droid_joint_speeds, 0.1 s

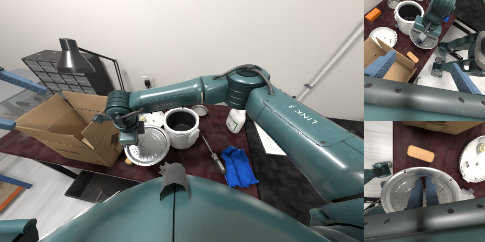R joints 90 -9 -98 86 -101 75 -1, 382 168 180, 17 14 -98, 97 13 19, 8. L joints 96 96 -71 110 -43 89 -55, 334 338 406, 13 -69 -71, -98 -18 -1, 110. Torso joints 403. Base. Head -2 47. Camera 109 -3 580, 68 -3 -74, -4 -100 0

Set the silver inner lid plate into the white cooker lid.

[0.18, 0.01, 0.17, -0.08, 0.21, 0.32, 0.58, 0.88, 0.00, 0.00, 0.00, 0.00, 0.00, 0.00, 0.00, 0.00, 0.000, 0.000, 0.000, 0.00, 0.00, 0.00]
